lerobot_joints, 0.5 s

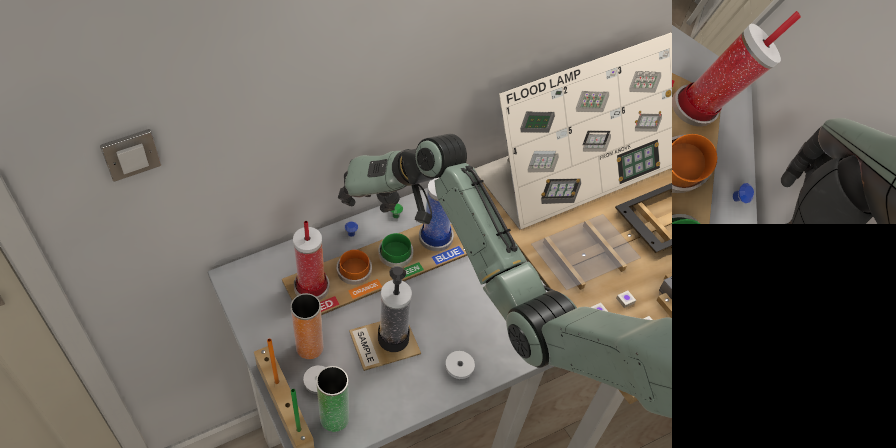R joints -14 36 75 23 -73 -58, 762 252 110, 30 -7 -95, 39 92 6, 30, tips 20 22 149, 19 91 150, 8 52 89, -13 49 79. Torso joints 660. Camera -217 495 1339, 60 -11 -79, -21 -98 -2
{"j1.pos": -14.1, "j2.pos": 35.6, "j3.pos": 74.7, "j4.pos": 22.7, "j5.pos": -73.1, "j6.pos": -57.6, "grip.pos": 26, "thumb_x.pos": 19.6, "thumb_y.pos": 21.9, "thumb_z.pos": 149.1, "index_x.pos": 19.5, "index_y.pos": 90.8, "index_z.pos": 150.1, "middle_x.pos": 7.6, "middle_y.pos": 52.2, "middle_z.pos": 89.5, "ring_x.pos": -13.3, "ring_y.pos": 48.6, "ring_z.pos": 79.4, "t1.pos": 659.7}

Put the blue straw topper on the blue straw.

{"j1.pos": -16.7, "j2.pos": 36.9, "j3.pos": 63.1, "j4.pos": 24.0, "j5.pos": -62.3, "j6.pos": -67.0, "grip.pos": 27, "thumb_x.pos": 19.6, "thumb_y.pos": 22.7, "thumb_z.pos": 149.1, "index_x.pos": 19.4, "index_y.pos": 90.3, "index_z.pos": 150.1, "middle_x.pos": 7.5, "middle_y.pos": 52.7, "middle_z.pos": 89.1, "ring_x.pos": -13.3, "ring_y.pos": 48.5, "ring_z.pos": 79.5, "t1.pos": 659.8}
